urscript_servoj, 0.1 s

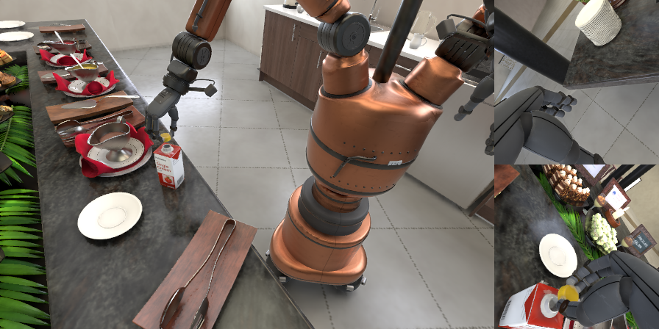R joints 70 26 11 105 -38 -2 11, 323 -615 175, 0 0 -100, 77 -64 0, 20, tips 13 24 104, 18 56 105, 3 57 105, -11 51 102. L joints -36 27 -1 109 117 -39 -103, 471 -32 358, 0 0 -100, -100 0 0, 81, tips 13 10 103, 18 -89 104, 3 -89 105, -11 -90 102. Torso joints 278. Camera 860 -376 564, -76 -3 -65, -10 99 6
servoj([1.2182, 0.4503, 0.1934, 1.8327, -0.6653, -0.0434, 0.1931]) # right
rq_move(192) # right
set_thumb([0.013, 0.024, 0.104]) # right
set_index([0.018, 0.056, 0.105]) # right
set_middle([0.003, 0.057, 0.105]) # right
set_ring([-0.011, 0.051, 0.102]) # right
servoj([-0.6260, 0.4639, -0.0173, 1.9037, 2.0422, -0.6850, -1.7900]) # left
rq_move(0) # left
set_thumb([0.013, 0.010, 0.103]) # left
set_index([0.018, -0.089, 0.104]) # left
set_middle([0.003, -0.089, 0.105]) # left
set_ring([-0.011, -0.090, 0.102]) # left
set_torso([0.278])

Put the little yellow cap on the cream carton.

servoj([1.2578, 0.4816, 0.2181, 1.8160, -0.6812, -0.0556, 0.1837]) # right
rq_move(239) # right
set_thumb([0.014, 0.036, 0.100]) # right
set_index([0.017, 0.048, 0.103]) # right
set_middle([0.003, 0.051, 0.103]) # right
